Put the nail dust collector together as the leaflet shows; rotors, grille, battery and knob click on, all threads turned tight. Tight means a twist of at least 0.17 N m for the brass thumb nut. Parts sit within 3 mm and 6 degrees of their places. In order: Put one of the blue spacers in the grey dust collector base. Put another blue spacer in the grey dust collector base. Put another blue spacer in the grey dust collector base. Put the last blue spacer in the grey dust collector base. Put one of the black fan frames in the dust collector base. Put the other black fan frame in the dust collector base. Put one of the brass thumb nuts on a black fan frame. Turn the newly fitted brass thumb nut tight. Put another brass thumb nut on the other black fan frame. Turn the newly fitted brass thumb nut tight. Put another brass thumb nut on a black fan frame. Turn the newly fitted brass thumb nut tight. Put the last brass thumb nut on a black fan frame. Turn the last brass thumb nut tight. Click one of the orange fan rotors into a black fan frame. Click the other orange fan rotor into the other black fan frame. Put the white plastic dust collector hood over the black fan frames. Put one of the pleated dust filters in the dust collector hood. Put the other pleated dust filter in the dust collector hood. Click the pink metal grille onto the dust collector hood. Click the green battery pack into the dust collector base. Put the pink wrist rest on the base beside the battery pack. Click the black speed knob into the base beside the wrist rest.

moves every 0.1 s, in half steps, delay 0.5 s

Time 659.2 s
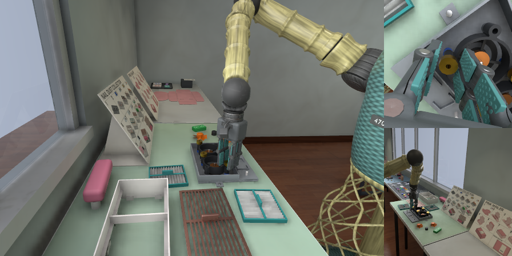C521 R538587413501600500430501572029e560455505

R500498500500604500500
R500498498500602500500e507470473
R500498498502604500500
R500498498500606500496e509464463
R500498498500608500500
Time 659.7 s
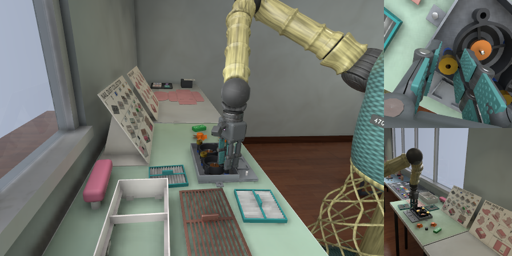C521 R538587413501600500478500597022e560452502

R500498498500608500500e510462455
R500498498502608500500
R500496498502608500500e515458441
R500496496502610500500
R500496496500610500500
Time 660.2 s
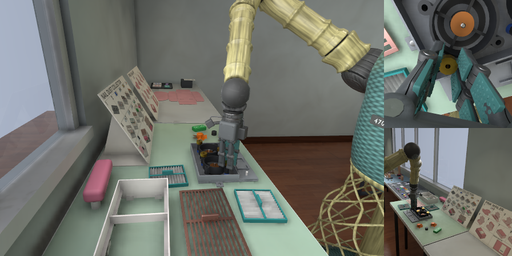C521 R538588413501600500569499572021e562442492

R500496496500608500500
R500496496502608500500e522460422
R500496496502610500500
R500496496500608500500
R500496496500608500500
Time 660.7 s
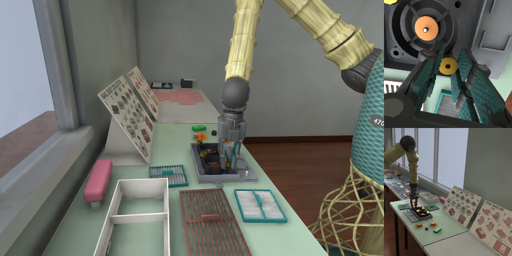C521 R538588413501600500597499477021e566431476

R502496496502610500500
R502496496502610500500
R502496496502608498500e522486434
R502496496502608498500
R502496496500608500500
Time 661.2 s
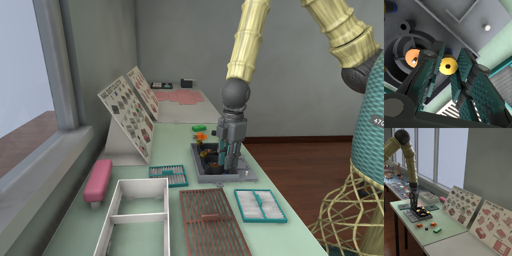C521 R538588413501600500531499405021e572422455

R502496496502610500500
R502496496502610498500e519494442
R502496496500606498500
R502496496500576500500
R502496496500532500500
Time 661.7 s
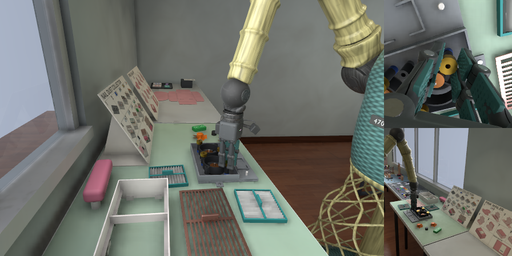C521 R537588413501600500434500425021e577418436

hold
hold
R502496496500496500510
R502496496500484500507
R502494498500444498500
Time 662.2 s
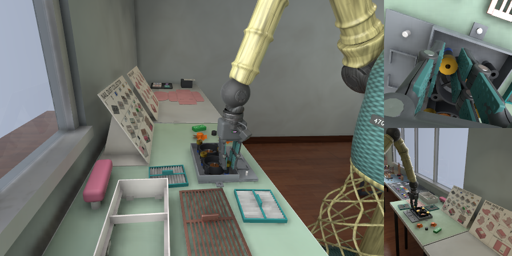C521 R537588413501600500400501491021e580418424

R502498502500406498500
R500502502498388500500e478504566
R500502500498382500500
R500500500500382500500
R500498500500384500500e477510572
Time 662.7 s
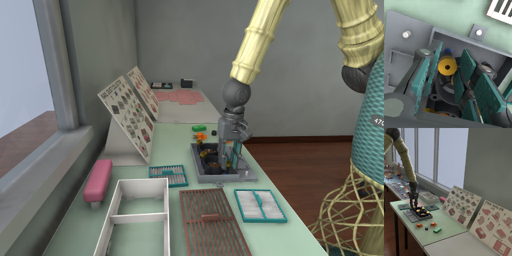C521 R538587413501600500404501473028e580417426

R500500498498384500500
R500500502498384500500
R500500502500384500500e476524582
R500500498500384500500
R500500498500386500500
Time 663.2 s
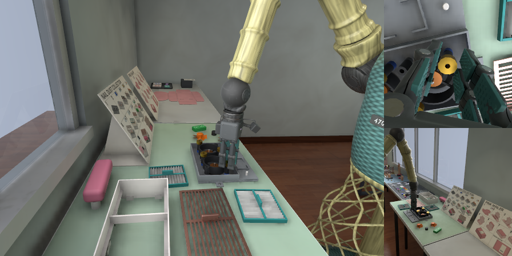C521 R538587413501600500480501402028e575419444

R500500500498384500500e477540588
R500500500498384500500e477546592
R500500500498384502500
R500500500500386500500e481546570
R500500498500388500500
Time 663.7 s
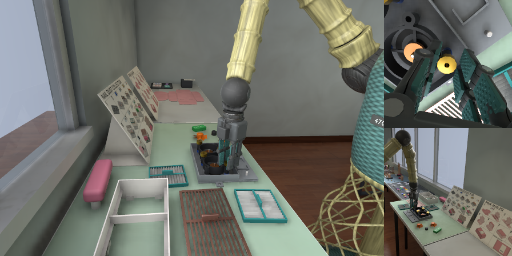C521 R538587413502600501579499438028e568426467

R500500500500392500500e485544559
R502500500500394500500
R500500500500394500500e490538545
R500500500498394500500
R500500500498394500500e493536537
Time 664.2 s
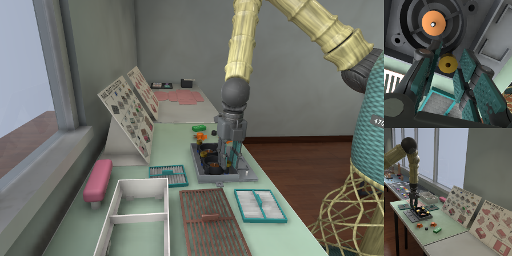C521 R538587413501600500591499541028e563439488

R502500498500394500500
R500500498500394500500e493532527
R500500498500396500500
R500500500500404500500e495528524
R500500500500440500500
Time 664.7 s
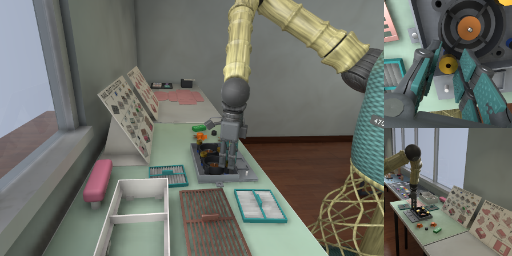C521 R538587413501600500515500599028e561449500

hold
hold
hold
R500498500500502500490
R500498498500512500500
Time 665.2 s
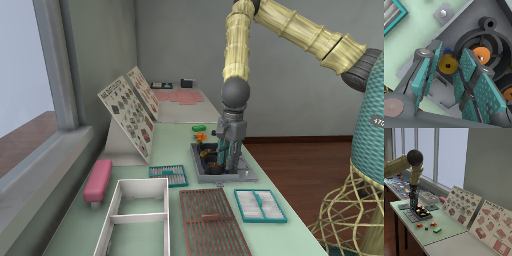C521 R538587413501600500435501576028e560456506

R500500498500548500500
R500500498500582500500e504478486
R500500498500600500500
R500500498500606500495e505470474
R500500498500608500500
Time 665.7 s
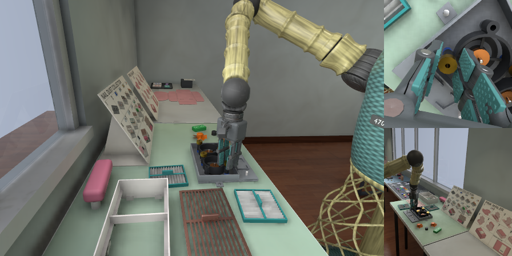C521 R538587413501600500437501578022e560456505

R500500498500606500500e508466467
R500500498502606500500e508466465
R500500498502608500500
R500500498502608500500
R500500498502610500500e511458447
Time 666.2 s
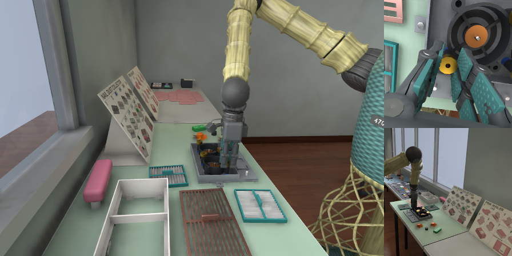C521 R538587413501600500522500598021e561448499

R500500496502612500500
R500498496500614500500
R500498496500616500500
R500498496502618498500e520456422
R500498496502618498500
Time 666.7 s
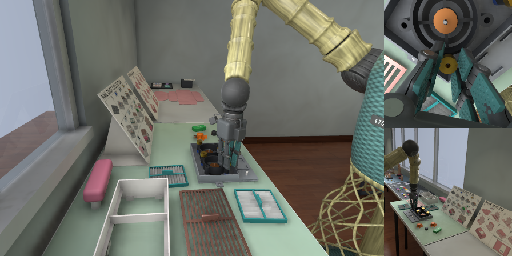C521 R538587413501600500595499532021e564438487

R500498496500618500500
R502498496500616500500e527468415
R502498496502618500500
R502498496502618500500
R502498496502616500500e523484424
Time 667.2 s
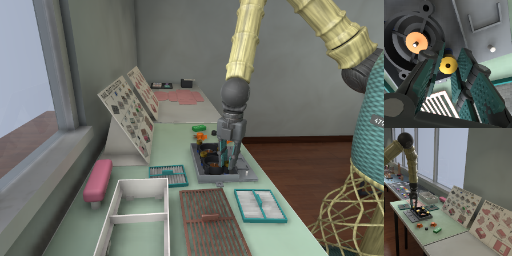C521 R538587413501600500572499430021e568426467

R502498496502616498500
R502498496500618498500
R502498496502610500500
R502498496502568500500
hold
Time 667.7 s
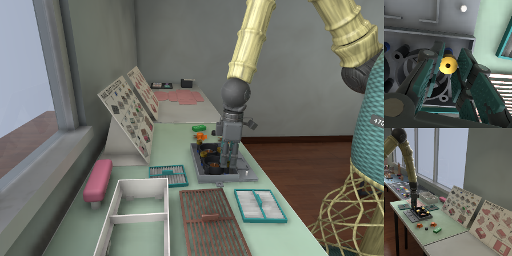C521 R538587413501600500470500405021e575419445

R502498498
R502498498500502500500
hold
hold
R502498498498524500500
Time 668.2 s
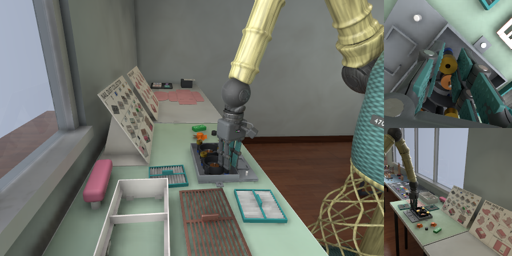C521 R538587413501600500413501450021e579418432

R502498498500542500500
R502498498500532498500
R502498498500514498500
hold
R502498498
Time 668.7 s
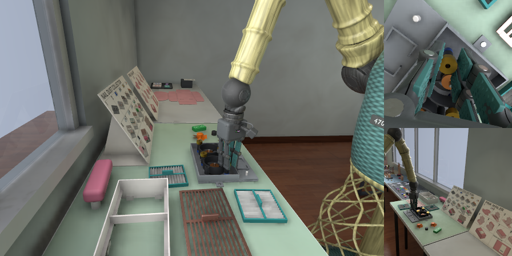C521 R537587413501600500410501457021e579418431

R502498496500504500500
R502498498500524500500
R502498498500540500500
R502498496500530500500
R502498496500512500500
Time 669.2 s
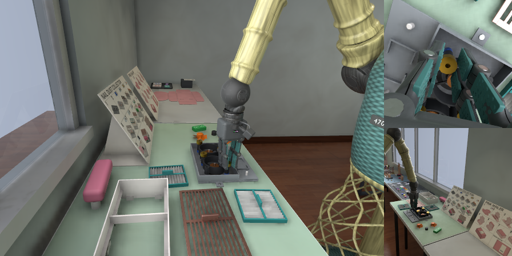C521 R537587413501600500405501470021e580418428

hold
hold
R502498496498502498519
hold
hold
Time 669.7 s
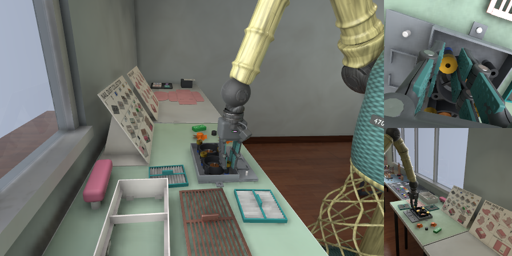C521 R537587413501600501401501490021e581418424

hold
R500500502
hold
hold
hold
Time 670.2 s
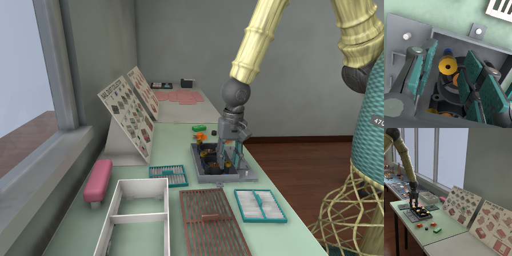C521 R538587413501600500400501491040e581418425

R502478500
R501458506e528470518
R504454531500496500500e528466538
R507466555500492500500e520472553
R510486582500492500500e508482565
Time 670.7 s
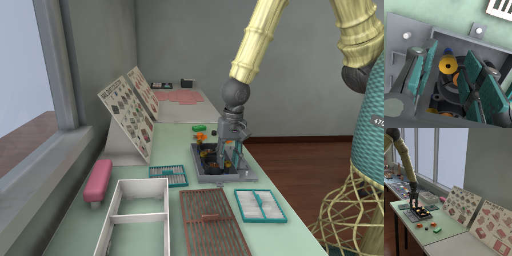C521 R538587413502600500400502491040e581418425

R512500598500490500500e497490572
R513506604500490500500e492494578
R513506604502490500500e494496578
R513506604502490500500e499498574
R513506604502488500500e501500575
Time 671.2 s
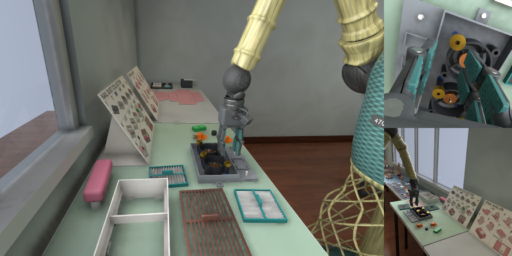C521 R539578424501600500401501486040e586411437

R515506607502488500500
R513506606502490500500
R513506604502490500500
R514508602502490500500
R511514592502490500500
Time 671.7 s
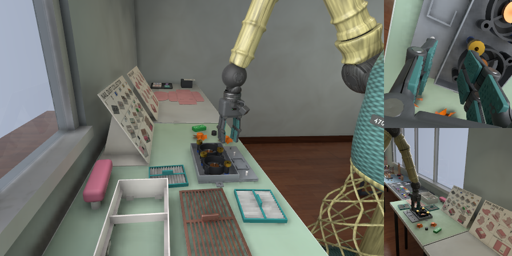C521 R543580452501600499403501476040e586410460

R509520578502492500500
R504528549
R502532520502498500500
R500522504
R500506500
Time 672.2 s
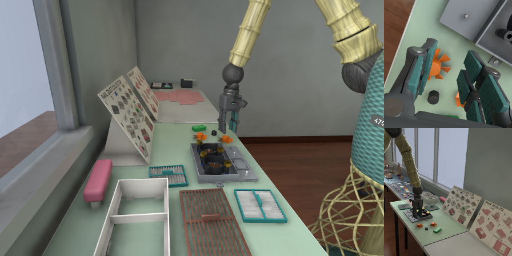C521 R548583480501600499406501467040e588411481

hold
hold
R498500498
hold
hold
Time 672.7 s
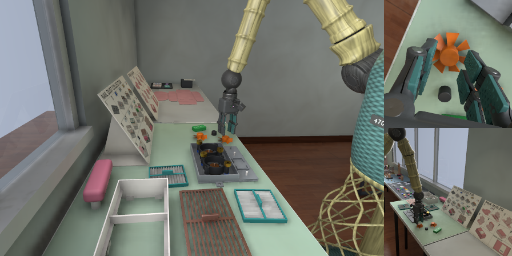C521 R548589487501600500406501465040e585416486

R500500498
R498500498
hold
hold
hold
R500512500
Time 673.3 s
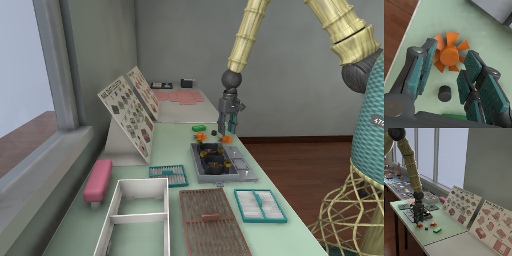C521 R549588487501600500406501465040e584416485

R498526500
R498530500
R500524500
R502514500
R500504500500500500500
hold
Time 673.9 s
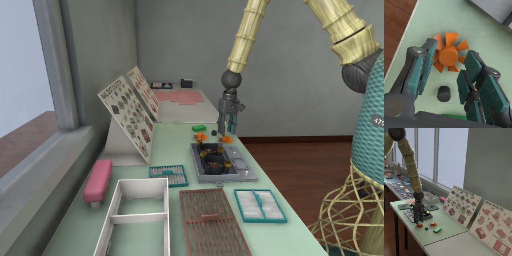C521 R548590486501600500406501465040e582418485

hold
R500498498
hold
hold
R502498500
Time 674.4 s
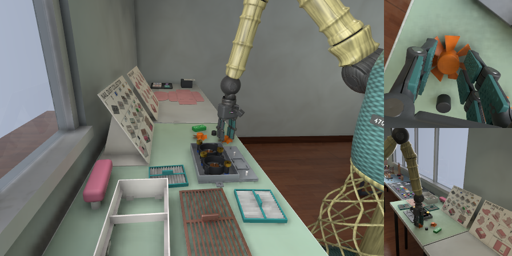C521 R548595487501600500406501465040e579421485

hold
hold
hold
R500498500500500500475
hold
hold
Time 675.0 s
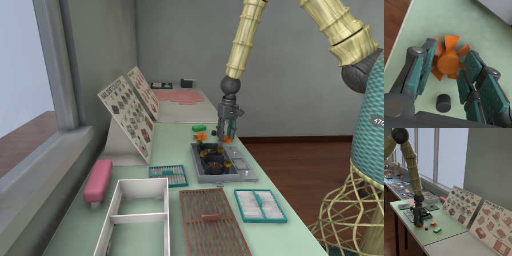C521 R548594487501600500406501465040e579420485

R500500498
hold
hold
R500500500
hold
hold
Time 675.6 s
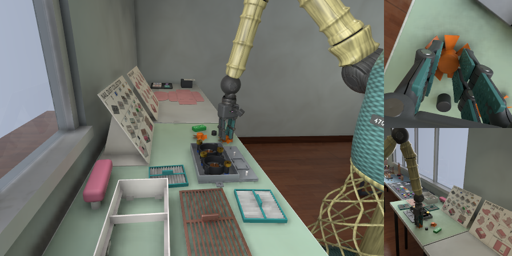C521 R548594487501600500406501465025e579420485

R498482498
R495464491500498500500e530474502
R486454470500492500500e531470490
R474454448500486500500e523474475
R462460431500480500500e512480465
R459468422500478500500e504488464
R458470418500478500500e500492466
R456470418498478500500e500494470
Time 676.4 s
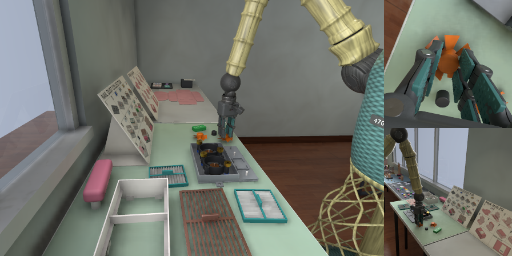C521 R547591486501600500407501464025e582417485

R456470418498476500500e497496471
R458472418498478500500e495500473
R463484427500480500500e489506476
R471500442500484502500e482512480
R482516466498490502500e477516487
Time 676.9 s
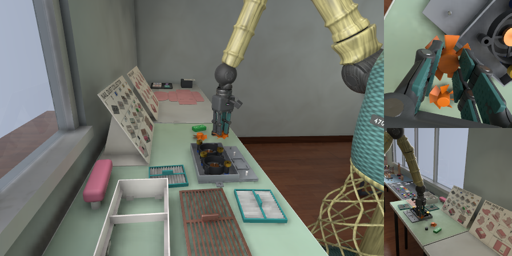C521 R536580466501600501415501447025e585412473

R492524487e479518493
R498518498e486512496
Re496504500
hold
hold
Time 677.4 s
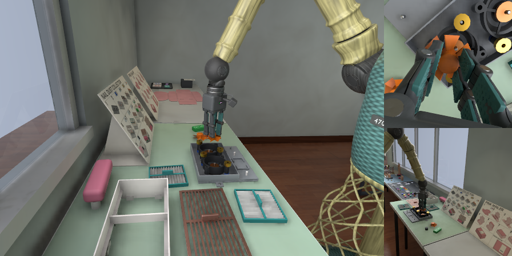C521 R526576447501600501427501432025e581414466

hold
hold
R502500502
hold
R502502502
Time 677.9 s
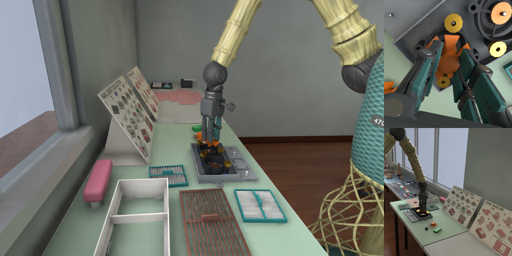C521 R525579446501600500427501432025e580415466

hold
hold
hold
R498514498
R497530496
R496532498500502502500
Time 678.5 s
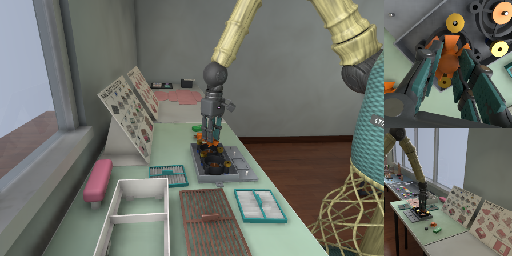C521 R526579447501600500427501432025e579416466

R496524498
R500516498
R500516498
R498520498
R500520500
R500520498
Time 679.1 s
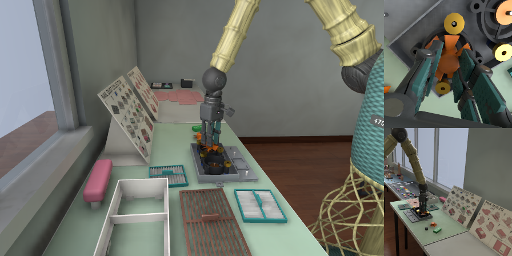C521 R525585447501600500426500432025e575419464

R498526498
R498528498
hold
hold
R500520498
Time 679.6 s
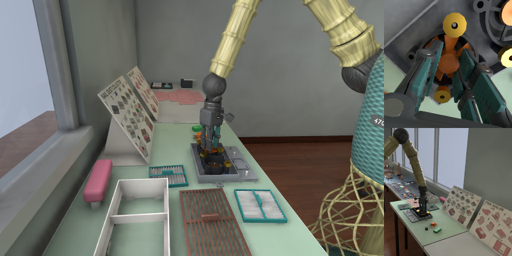C521 R525588447500600500426500432025e573421463

R498512498
R498504498
R498496498
R498494498
hold
R500494500
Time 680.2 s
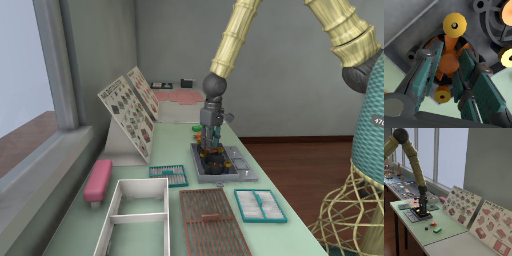C521 R525589446500600500426500432025e573421462

hold
R500494500500500500514
hold
hold
hold
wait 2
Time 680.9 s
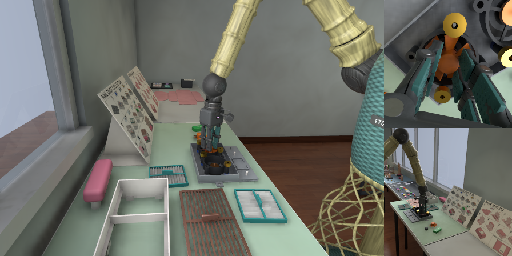C521 R525588447500600500426500432025e573421462

R500500498
hold
hold
R500500498
hold
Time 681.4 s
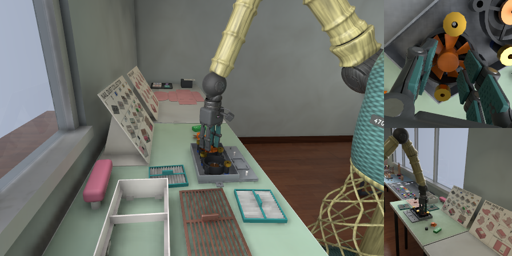C521 R525588447500600500426500432040e574421463

hold
R500500498
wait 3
R500478500
R500458504e530474522
R497450522
R494460546
R489482573
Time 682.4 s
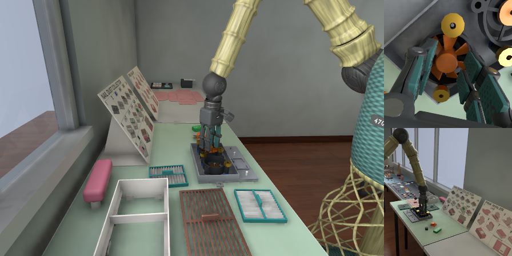C521 R525588446500600500426500432039e573421462

R486502593
R484510599e501516575
R484512599e501518575
R486510599e503518571
R486510597e506520565
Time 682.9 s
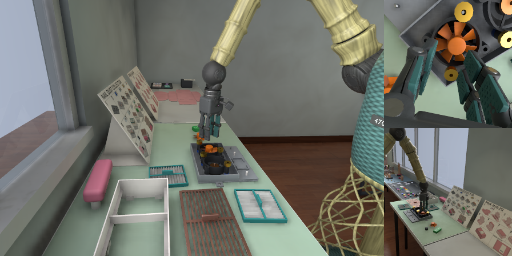C521 R524578456500600500426500432039e581415473

R489518585e501524557
R489526571e493526543
R493532541e483524522
R498532516e479520504
R500518502e487512494
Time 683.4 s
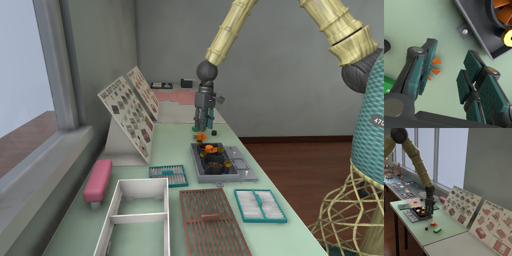C521 R520581483500600499426500432039e582421493

Re495504495
hold
hold
R498514498
R496526498
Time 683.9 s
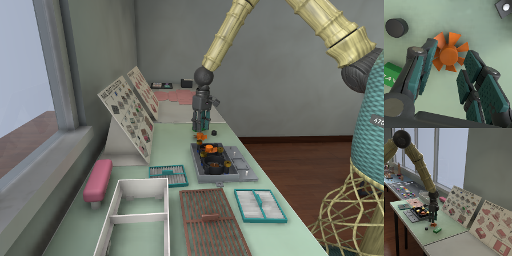C521 R519589493500600500427500432039e579427500

R496528498
R498524498
R500514498
hold
hold
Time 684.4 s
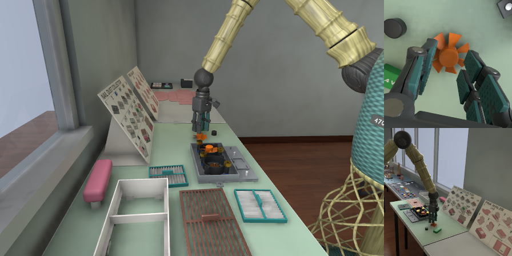C521 R518591493500600500426500432039e577428499

hold
hold
R500500500500498500476
hold
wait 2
R502498498
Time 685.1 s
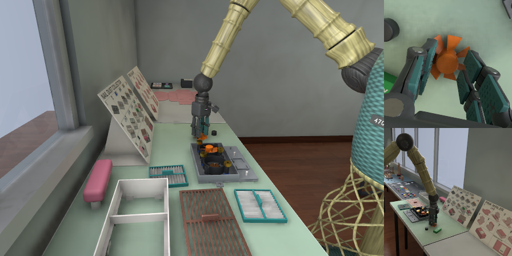C521 R518595493500600500426500432040e575431499

hold
hold
R500500500
hold
R500496500
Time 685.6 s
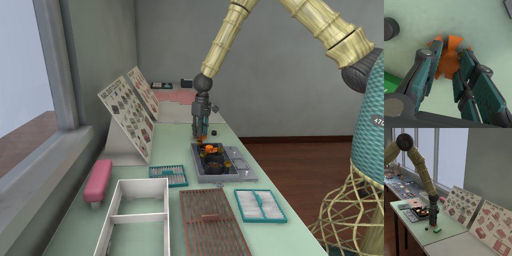C521 R518595493500600500427500432026e575431499

R500476498
R501454492
R505438476
R507432459e537456478
R510444433e527460461
R513460413e513466443
